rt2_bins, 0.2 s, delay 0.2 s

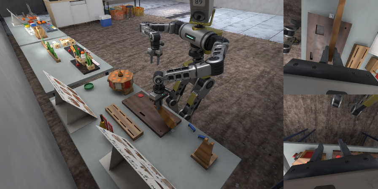R 343 -104 210, 0 0 -100, -54 84 0, 50. L 527 305 134, -2 10 -99, 97 26 1, 14. Base. Camera 906 890 800, -32 -71 -63, -91 42 -1

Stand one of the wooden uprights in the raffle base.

0 128 128 128 128 128 128 140 140 116 145 78 115 129 255 128 128 128
